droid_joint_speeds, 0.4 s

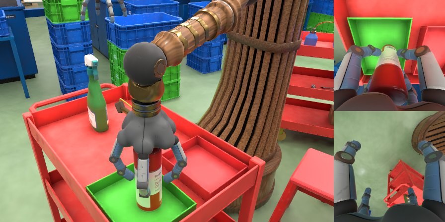R joints 81 45 -84 114 49 -111 -68, 551 -433 995, 0 0 -100, 0 100 0, 195, tips 0 -110 179, 109 0 179, 0 109 179, -109 0 179. L joints 22 47 -2 33 2 -80 34, 788 516 796, 0 0 -100, -57 -82 0, 70, tips 0 42 178, 45 1 177, 0 -48 177, -44 0 177. Torso joints 491. Camera 1001 966 1257, -44 -75 -49, -87 50 1

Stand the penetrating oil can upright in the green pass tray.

[0.00, 0.00, 0.00, 0.00, 0.00, 0.00, 0.00, 0.00, 0.000, 0.000, 0.000, 0.000, 0.000, 0.000, 0.000, 0.000, 0.000, 0.000, 0.000, 0.000, 0.00, -0.13, 0.01, 0.71, -0.01, -0.59, 0.01, 0.43, 0.000, 0.031, 0.001, 0.029, -0.002, 0.002, 0.000, -0.028, 0.000, -0.032, 0.000, 0.003, 0.000]
